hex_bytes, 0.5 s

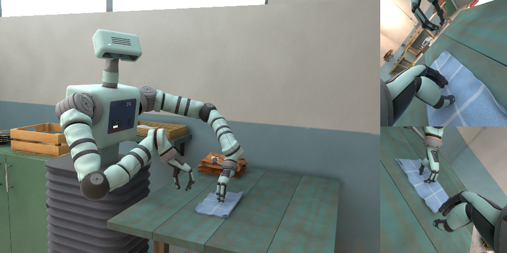R -15 435 1260, 0 100 0, 99 0 -17, 19, tips 13 24 105, 18 55 105, 3 56 105. L 142 511 1355, 0 100 -2, 34 1 94, 28, tips 13 -19 104, 18 -58 105, 4 -60 105. Base. Camera 1324, 0 16 99, 100 -3 0

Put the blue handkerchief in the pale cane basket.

7FB7FF802800800800C368008008008008008008008008007FE7AE80482780580035C7FF8ED80C80070680780171B805800800800
